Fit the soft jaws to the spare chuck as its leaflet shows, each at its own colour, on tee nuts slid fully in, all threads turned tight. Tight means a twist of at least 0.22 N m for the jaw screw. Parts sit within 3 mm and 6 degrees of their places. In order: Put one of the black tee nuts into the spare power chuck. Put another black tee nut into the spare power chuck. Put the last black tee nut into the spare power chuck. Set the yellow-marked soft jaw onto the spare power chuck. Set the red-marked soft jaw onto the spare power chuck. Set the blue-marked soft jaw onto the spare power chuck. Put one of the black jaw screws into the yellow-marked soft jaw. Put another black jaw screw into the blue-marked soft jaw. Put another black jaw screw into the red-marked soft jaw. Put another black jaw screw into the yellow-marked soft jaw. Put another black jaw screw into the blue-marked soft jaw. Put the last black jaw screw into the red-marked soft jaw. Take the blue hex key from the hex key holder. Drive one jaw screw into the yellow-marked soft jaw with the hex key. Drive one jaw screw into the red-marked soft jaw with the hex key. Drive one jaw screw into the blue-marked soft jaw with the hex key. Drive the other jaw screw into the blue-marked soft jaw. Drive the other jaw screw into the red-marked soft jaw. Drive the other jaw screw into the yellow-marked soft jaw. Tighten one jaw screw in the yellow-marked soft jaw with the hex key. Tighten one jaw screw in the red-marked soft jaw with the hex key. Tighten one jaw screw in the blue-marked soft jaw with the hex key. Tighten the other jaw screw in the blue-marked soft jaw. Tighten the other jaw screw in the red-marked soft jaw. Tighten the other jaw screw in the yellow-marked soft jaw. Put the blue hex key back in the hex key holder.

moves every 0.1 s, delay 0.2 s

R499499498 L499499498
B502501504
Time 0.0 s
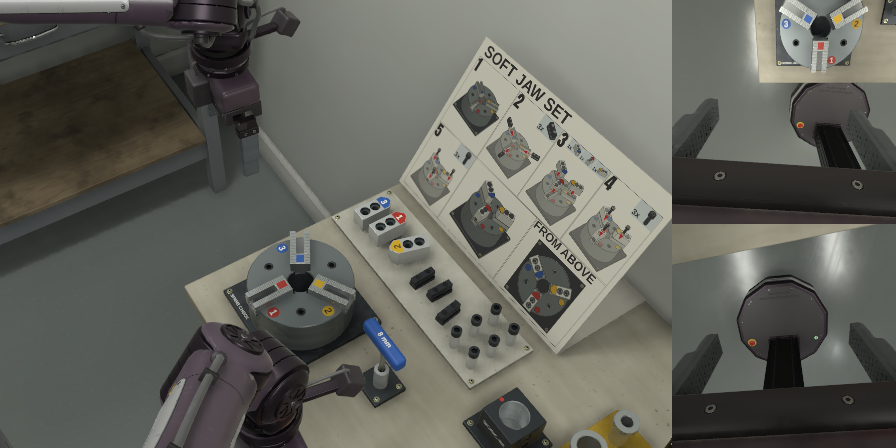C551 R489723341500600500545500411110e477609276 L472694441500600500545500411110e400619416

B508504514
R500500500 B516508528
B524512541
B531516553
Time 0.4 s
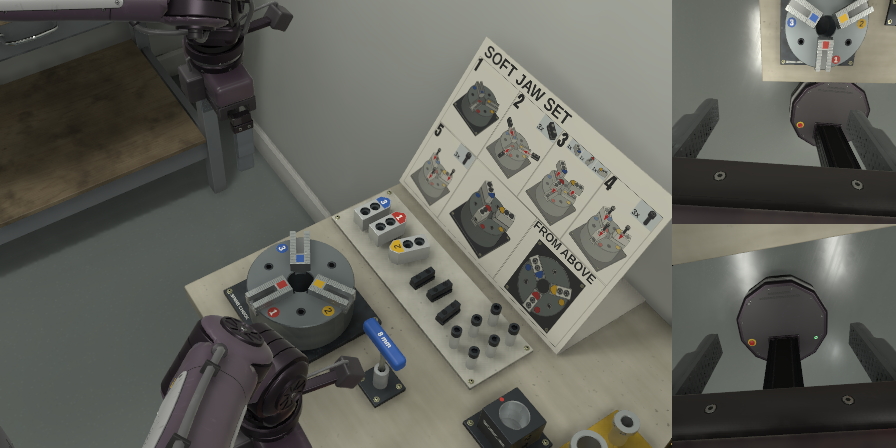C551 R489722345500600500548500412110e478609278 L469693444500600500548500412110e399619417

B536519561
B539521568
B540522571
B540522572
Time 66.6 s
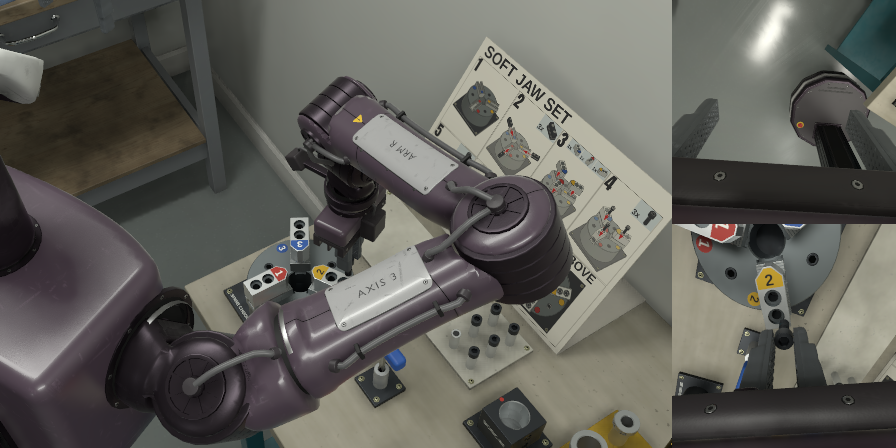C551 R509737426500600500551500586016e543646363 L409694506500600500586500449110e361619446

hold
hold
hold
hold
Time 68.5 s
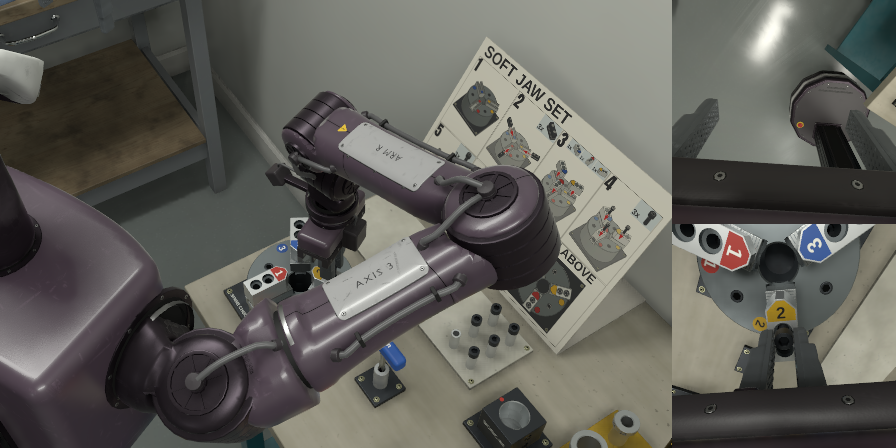C551 R505745427500600500547500588016e543649369 L409694506500600500586500449110e361619446

hold
R500501499
hold
hold
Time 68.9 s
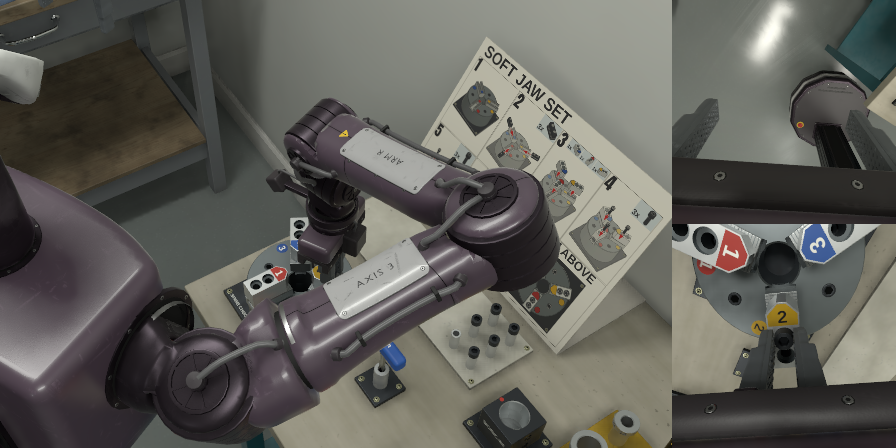C551 R505747427500600500547500588016e543650369 L409694506500600500586500449110e361619446

R500501499500500500510
hold
hold
hold
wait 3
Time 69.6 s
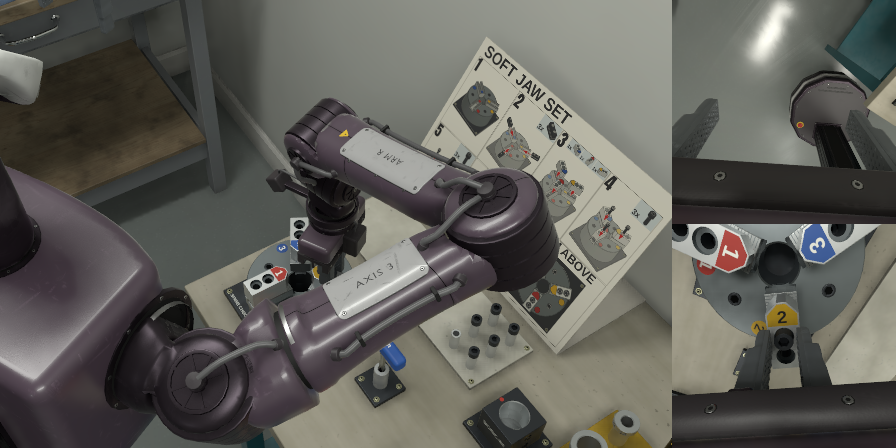C551 R505748427500600500547500588026e543650369 L409694506500600500586500449110e361620446

hold
hold
R499490499
R500483499
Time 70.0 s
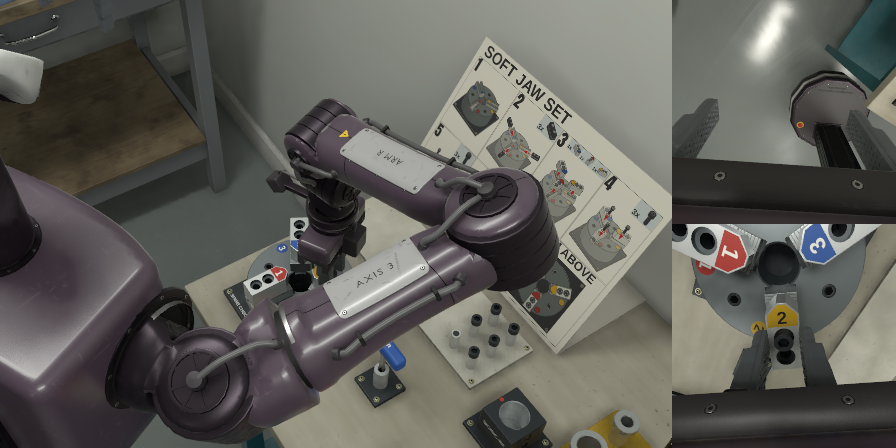C551 R505748427500600500547500588026e543650369 L409694506500600500586500449110e361619446

R500487499
R503493499500501500500
R514497497500504500500e502498493
R529499495500508500500e506500485
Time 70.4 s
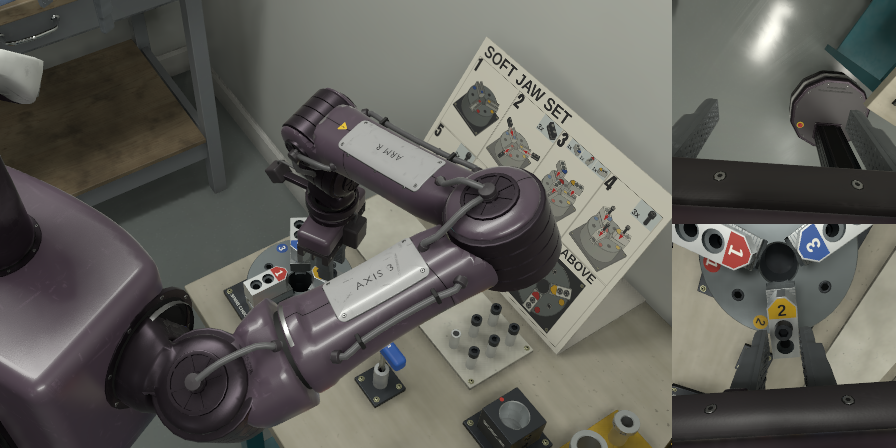C551 R505743427500600500547500588026e543648368 L409694506500600500586500449110e361619446

R546502493500512500500e510506477
R560506492500516500500e511510474
R566516491500518500500e510514479
R566526491500518500500e509517485
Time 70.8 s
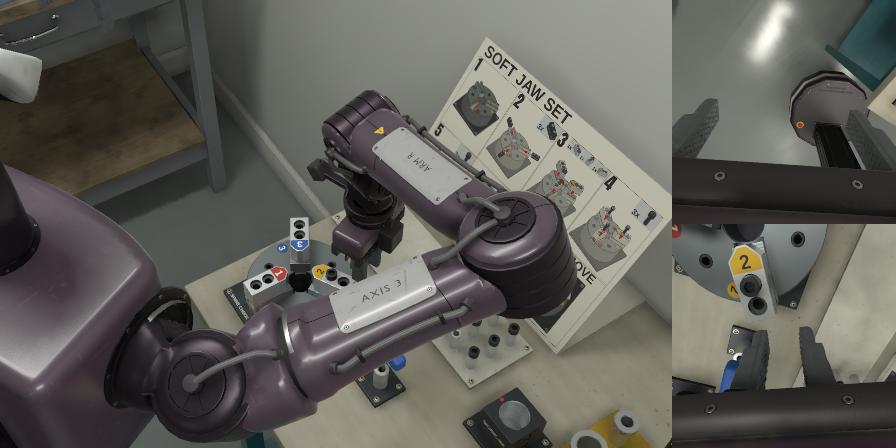C551 R520743425500600500560500580026e545649361 L409694506500600500586500449110e361619446

R564533492500517500500e507519493
R559534493500516499500e506523498
R543528494500512499500e505523500
R526519496501507499500e502513503
